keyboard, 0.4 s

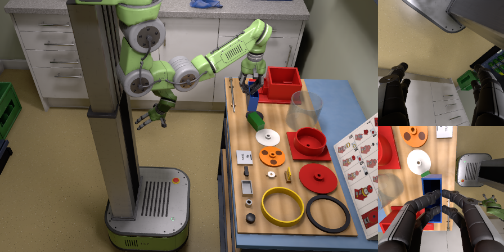R 254 887 1121, 0 100 0, -100 0 2, 0, tips 18 -6 146, 18 7 147, -18 6 146, -18 -6 145. L -195 1348 1400, -43 87 26, -82 -25 -52, 126, tips 18 74 147, 18 -74 147, -18 -74 147, -18 74 147. Base. Camera 1939, 1 70 71, 100 -1 0

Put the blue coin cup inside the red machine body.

R> d75 r37 w36
